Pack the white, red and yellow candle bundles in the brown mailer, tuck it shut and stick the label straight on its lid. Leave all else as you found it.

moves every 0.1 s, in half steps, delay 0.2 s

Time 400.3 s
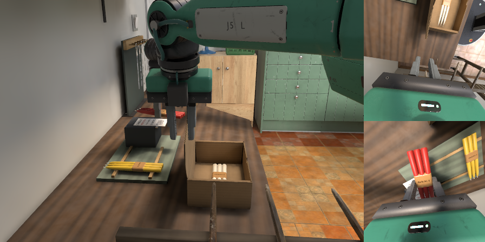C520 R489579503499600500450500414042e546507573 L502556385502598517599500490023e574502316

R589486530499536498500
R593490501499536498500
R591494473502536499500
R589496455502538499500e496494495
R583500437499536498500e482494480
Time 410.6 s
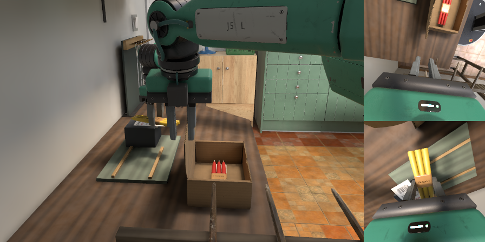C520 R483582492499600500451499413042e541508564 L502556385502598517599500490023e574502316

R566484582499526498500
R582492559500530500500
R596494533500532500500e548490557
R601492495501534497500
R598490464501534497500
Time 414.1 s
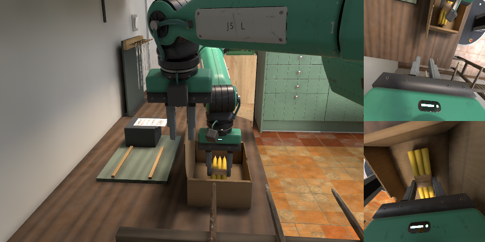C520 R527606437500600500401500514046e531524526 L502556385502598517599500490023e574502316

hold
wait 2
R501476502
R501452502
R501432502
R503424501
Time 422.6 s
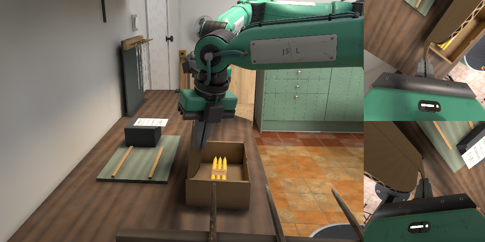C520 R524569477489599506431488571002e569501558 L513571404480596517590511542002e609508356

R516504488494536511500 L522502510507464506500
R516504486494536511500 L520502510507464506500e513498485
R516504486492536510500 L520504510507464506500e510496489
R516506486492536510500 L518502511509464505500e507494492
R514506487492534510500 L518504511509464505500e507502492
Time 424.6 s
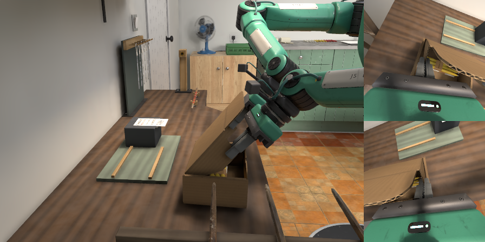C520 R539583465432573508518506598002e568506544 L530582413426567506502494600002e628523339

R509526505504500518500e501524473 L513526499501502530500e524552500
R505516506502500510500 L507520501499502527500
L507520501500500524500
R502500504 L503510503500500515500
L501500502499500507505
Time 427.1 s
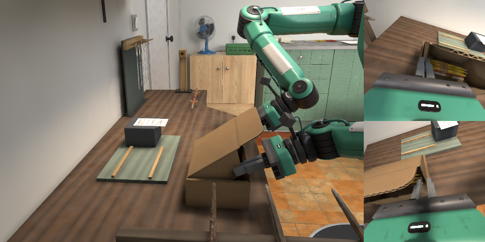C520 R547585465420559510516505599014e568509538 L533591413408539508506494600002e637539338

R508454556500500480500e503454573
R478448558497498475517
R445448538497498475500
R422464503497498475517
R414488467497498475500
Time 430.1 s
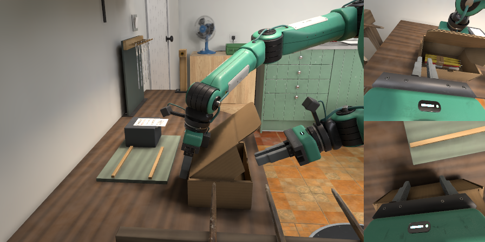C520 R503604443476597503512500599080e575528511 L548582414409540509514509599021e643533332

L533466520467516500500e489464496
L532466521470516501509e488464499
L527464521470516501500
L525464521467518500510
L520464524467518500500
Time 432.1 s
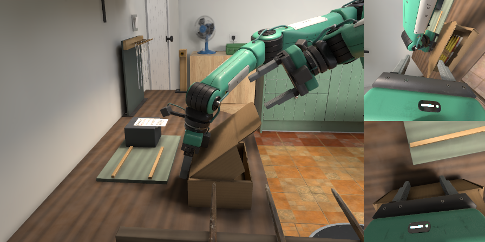C520 R503604443476597503512500599080e575528511 L548546437416554509554584500076e620487348

L496488506494504501500
hold
L501498502500500500500
hold
L503506503
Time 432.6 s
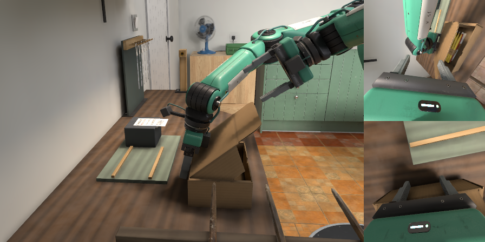C520 R503604443476597503512500599080e575528511 L546544438417554509554584495076e619482350

L505516502
L505524502
L503526503
L499522503
L490516502
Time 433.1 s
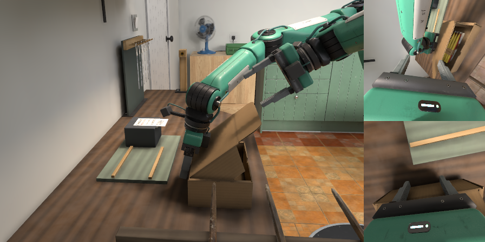C520 R503604443476597503512500599080e575528511 L547550438417555509554584495076e618486350

L486514504
L493514503
L505526502
L517546499e490530502
L517562499e488540503
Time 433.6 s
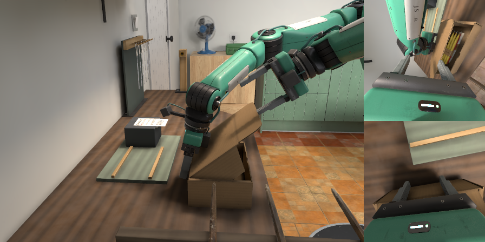C520 R503604443476597503512500599080e575528511 L546554438417555509554584494076e616490351

L507566501e486550504
L494566501499498503500e484552508
L481562502e480548514
L473558504e481546515
L471550504e483538515
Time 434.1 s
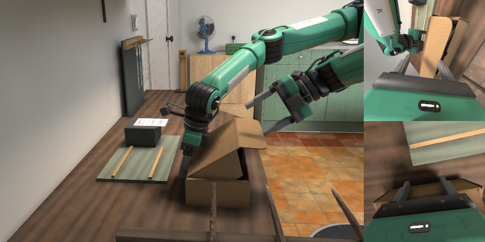C520 R503604443476597504512499599080e575528511 L547573438417556508555583494076e613500352

L467542504e483534516
L459536506e482528519
L465524505e484516518
L484510503
hold
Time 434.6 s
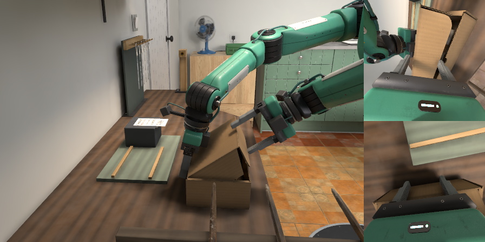C520 R503604443476597503512500599080e575528511 L538582439417555508555584494076e609507357

hold
hold
L501496502500500500470
hold
hold
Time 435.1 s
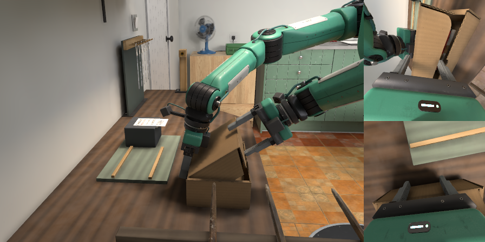C520 R503604443476597503512500599080e575528511 L538582439417555508555584494064e609507357

hold
hold
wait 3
L496508502502500508500
L495518503501500513500
L503528501501500506500
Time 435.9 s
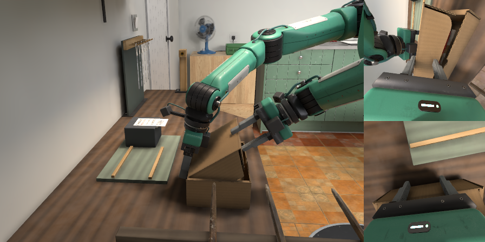C520 R503604443476597503512500599080e575528511 L538584439415552508552585495047e609509357

L509528500500500496500
L513522500499500483500
L512512501496500473505
L512506501494500468500
L513506500496500467500e489450518
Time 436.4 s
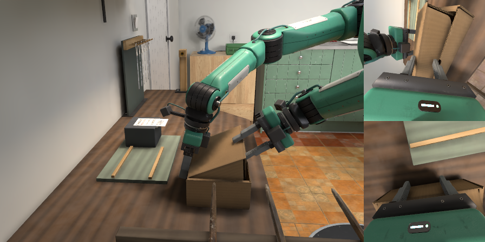C520 R503604443476597503512500599080e575528511 L541589438423563508562578493052e608509357

L520520500497500470500e489466518
L521532502497500475500
L516540501498500481500
L513542500499500487500
L509538500498500492500
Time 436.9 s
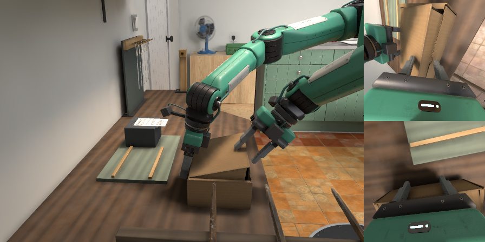C520 R503605443476597503512500599080e575528511 L544596438439579506578562492052e606503361

L507534501499500494500
L505520502
L505512502
hold
hold
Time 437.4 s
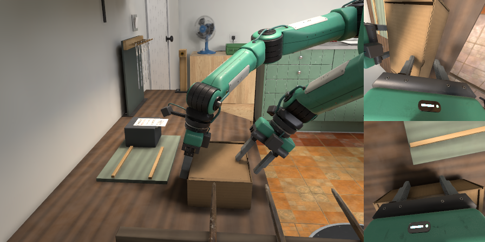C520 R503604443475597503512500599080e575528511 L545601438440580506579560492053e605506362

R501470502 L513488500
R501442502 L522466496e506468495
R501434506500498500500 L516450486
R501446513503494501500 L507446472
R498458525511486504500 L497438451
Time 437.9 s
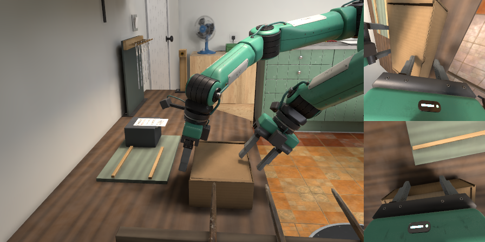C520 R503596443476597503512499599080e573523514 L548595436441581506580559492052e607501359

R497470541517478508500 L489428433500500500511e556468441
R496476548520474510500 L485424425e564474438
R495478551522472510500 L485426423500500500522e561464450
R496480553522470510500 L485426423
R496484553521472508495 L483428424498500501534e560470459
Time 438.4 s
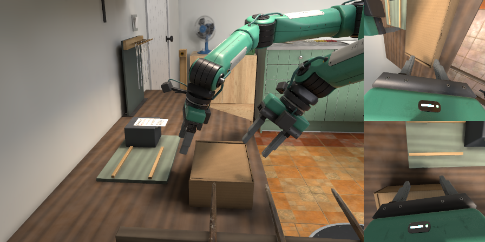C520 R502587453467593513492484598080e570515523 L545577418441581506580559492052e622490345

R496488553521472508500 L481428425e558482462
R495490551522472510497 L482430422500498500524e554482469
R495492551520472510500 L481430421e548480476
R496494553522470510496 L480432423e544482480
R496494553522470510500 L484440437
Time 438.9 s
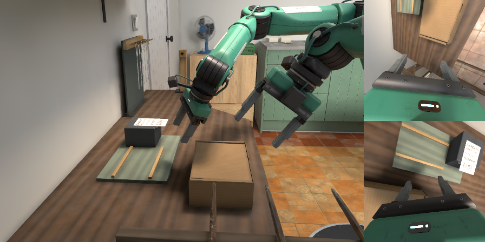C520 R499584468452585521467460586068e568508534 L539555394441581506580559493090e639484335

R496496553521472508496e501476530 L489454452
R494494553521472508500e501476530 L495474474
R496494553520472510497
R496494553520472510500
R496496553522472510495 L502500504
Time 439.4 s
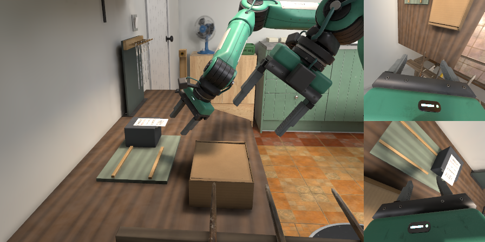C520 R498583482438576522450441563061e568501545 L537547385441581506580559493090e646482332

R494494549522472510500
R496496548522470510500
R497494550522470510500e506504550
R497494550519472509500e506508552
R497496550519472509500e507502545
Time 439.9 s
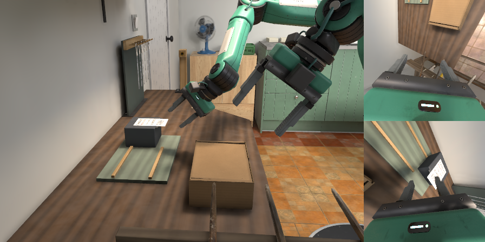C520 R496582494427565519443426536056e569498557 L537548384441581506580559493090e646482332

R495496546522472510500
R497498541519476509500e509504538
R497496532514480507500e509520544
R500498520509488505500
hold
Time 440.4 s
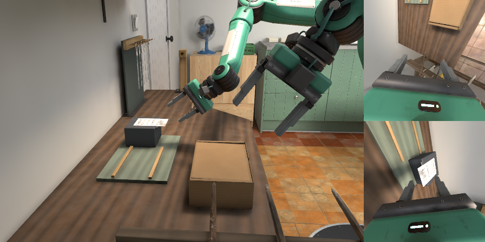C520 R494582506418556511444417509056e572498570 L537548385441581505580559493090e646482332

hold
hold
R501498502
hold
R500498504
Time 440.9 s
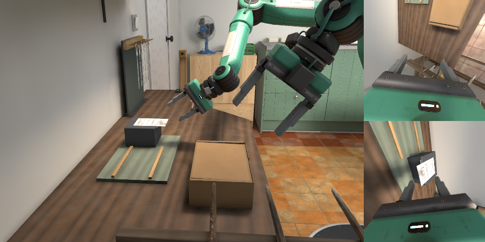C520 R494582507418556511445417507056e572499571 L537548385441581505580559493090e646482332

hold
L503498501
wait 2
R485506505
R469516510497498499500
R465522510
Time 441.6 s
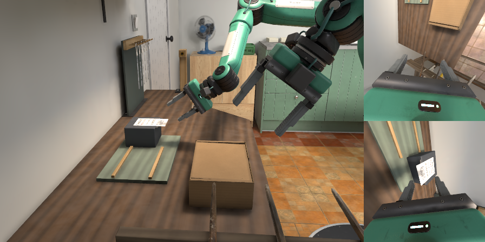C520 R492582507418556511445417507056e572500571 L537548385441581505580559493090e646482332

R467522509
R469520505
R474518505
R485510505
hold
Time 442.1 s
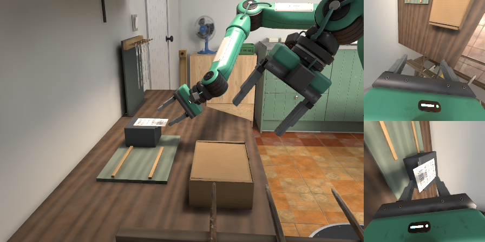C520 R483588508418556510444417507056e571505568 L537548385441581505580559493090e646482332

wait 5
R503498501
hold
hold
R503498501500500500460
R503498501500500500460
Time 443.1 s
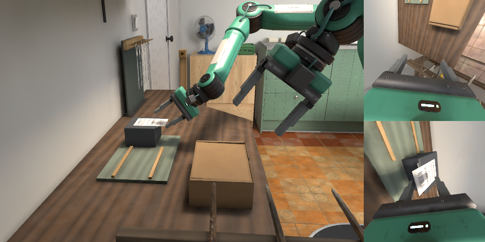C520 R482589509418556510444417507056e571506568 L537548385441581505580559493090e646482332

R503498501500500500460
R503498501500500500476
hold
R503500501
R501496502
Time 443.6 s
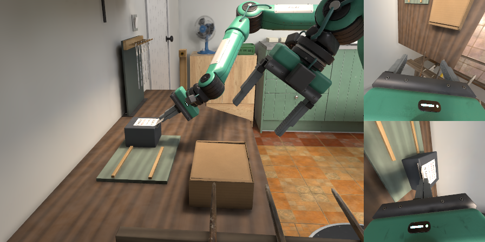C520 R482589509418556510444417507000e571506568 L537548385441581505580559493090e646482332

R496478502500500500500
R490456502e500474496
R484444503
R484444503 L503498501
R484444503
R488448499
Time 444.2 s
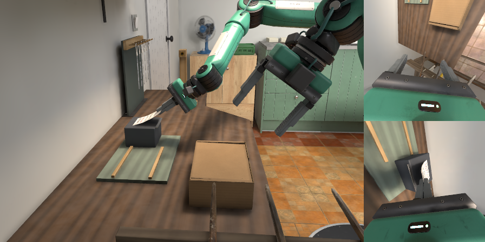C520 R479579509418556510444417507000e572499568 L537548385441581505580559493090e646482332

R510462478
R534476454e495484474
R550482433e492484459
R561482417e491488451
R565486413e491494447
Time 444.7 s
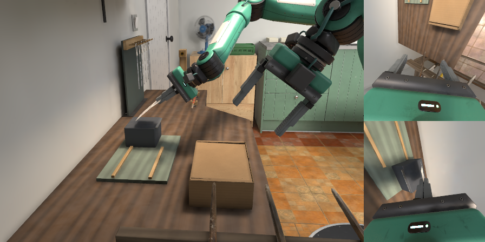C520 R486569497418556510444417507000e571493564 L537548385441581505580559493090e646482332

R565486413e492494444
R564494415e492500440
R564498415e493502433
R566504414
R566504414500498500500
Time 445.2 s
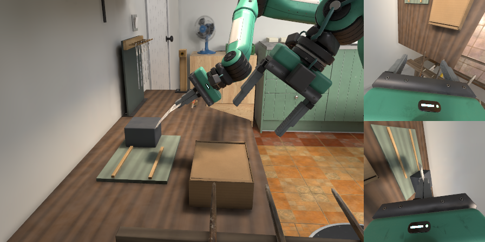C520 R504568473418556510444417507000e570491549 L537548385441581505580559493090e646482332

R566502414
R565502417
R564504415e506512418
R564506418
R555504428
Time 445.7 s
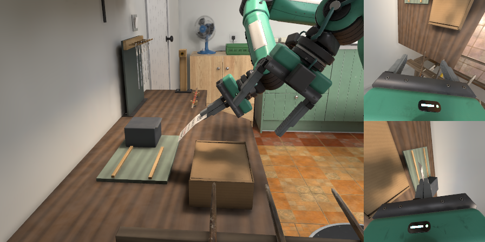C520 R522569449418556509444417506000e570494529 L537548385441581505580559493090e646482332

R541504446
R523502474
R509500496
hold
hold
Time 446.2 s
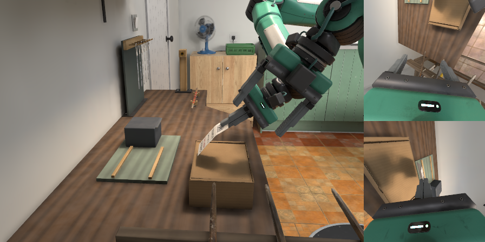C520 R529571439418556509444417506000e572496517 L537548385441581505580559493090e646482332

R507514501498498501500
R515530500
R515536500
R515534500
R518532501
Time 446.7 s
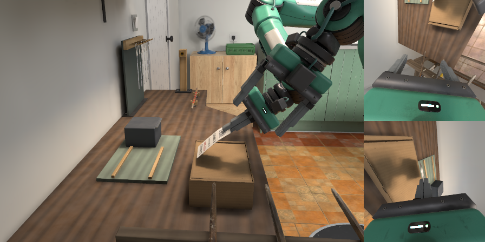C520 R531577439417556508444417506000e572500516 L537548385441581505580559493090e646482332

R521530502
R521534502
R518534501
R515532500
R513530500
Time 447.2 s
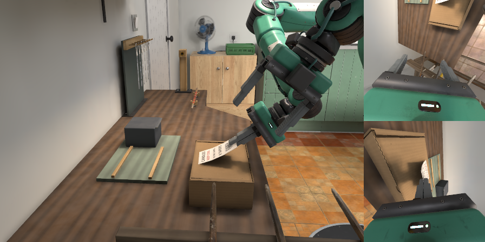C520 R536586439417556508445417506000e572506513 L537548385441581505580559493090e646482332

R507518501
R503504503500500500513
hold
hold
hold
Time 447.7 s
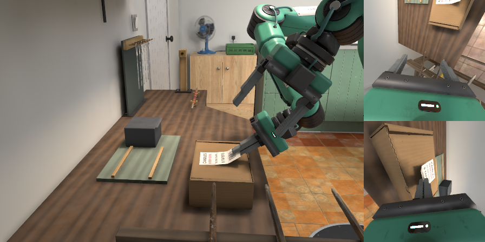C520 R537590438417556508444417506013e573509512 L537548385441581505580559493090e646482332

R503496503
R516490501
R530484499
R538480496
R534482498
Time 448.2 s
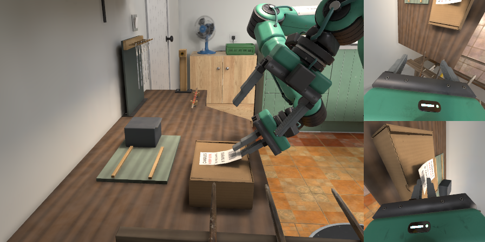C520 R541588438417556508445417506013e573508512 L537548385441581505580559493090e646482332

R522490499
hold
hold
hold
R491500504498500492500
R477504506498500481500
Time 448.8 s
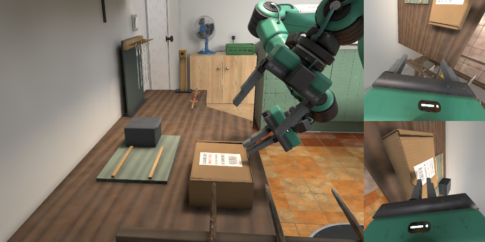C520 R545587438417556508444417506013e573507511 L537548385441581505580559493090e646482332

R464508508497502475500
R459512508496502473500
R466512507496500473500
R474512505497500479500
R485518505499500487500e499510503
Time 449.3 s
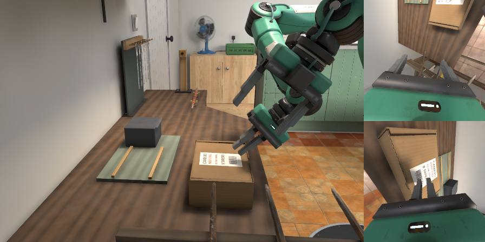C520 R537589439430571508429430508013e571508519 L537548385441581505580559493090e646482332

R495520503
R499512503
R501502502
R497490503
R491480504
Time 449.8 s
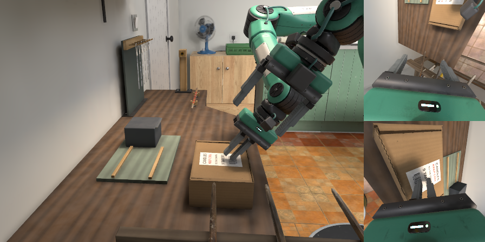C520 R533593439436577507424436509013e571510519 L537548385441581505580559493090e646482332

R466480507
R449492508
R461510507
R486520504
R499514503
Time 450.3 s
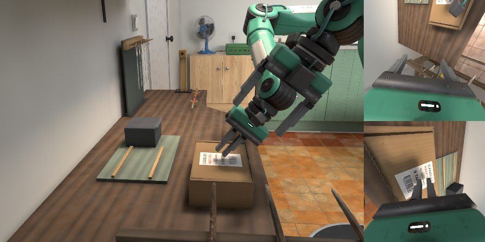C520 R525590440437577507424436509013e570510520 L537548385441581505580559493090e646482332

R501502502
R499492503
R491480504
R468480506
R450492510
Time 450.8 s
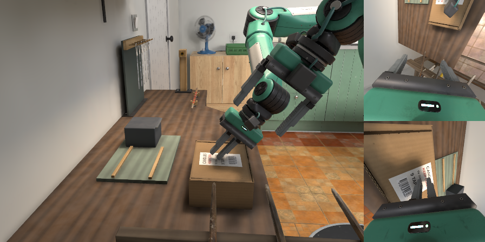C520 R524591440436577507424436509013e570510521 L537548385441581505580559493090e646482332

R462510509
R485520505
R501514502
R503506501
hold
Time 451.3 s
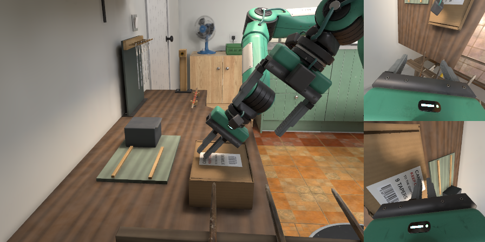C520 R515592441436577507424436509012e570512520 L537548385441581505580559493090e646482332

hold
R507478501
R516448501500500500507
R534422506
R552412513500500500540
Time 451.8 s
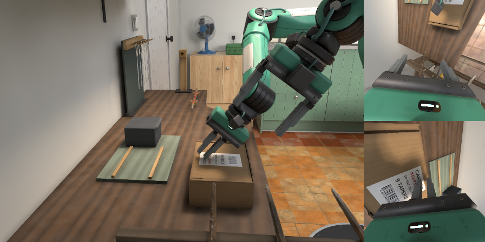C520 R516589441436577507424436509016e570509521 L537548384441581505580559493090e646482332

R562410515500500500540
R563416517500500500540e504436522
R555430514500500500531e505448515
R543446511
R526470508
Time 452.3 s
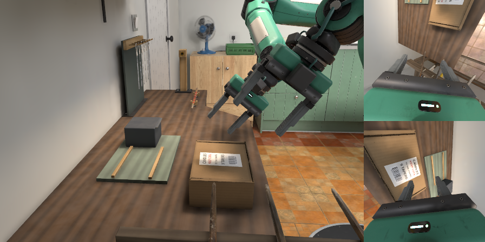C520 R532565444436576507424435508087e570492529 L537548385441581505580559493090e646482332

hold
hold
R501498502
hold
hold
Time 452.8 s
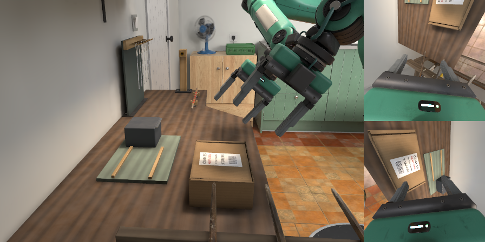C520 R535562445436577507424436508090e571490530 L537548385441581505580559493090e646482332

hold
hold
hold
hold
hold
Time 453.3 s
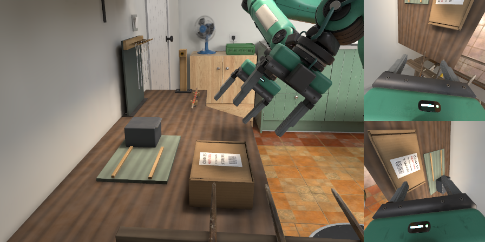C520 R535562445436577507424436508090e571490530 L537548385441581505580559493090e646482332

hold
hold
hold
hold
hold
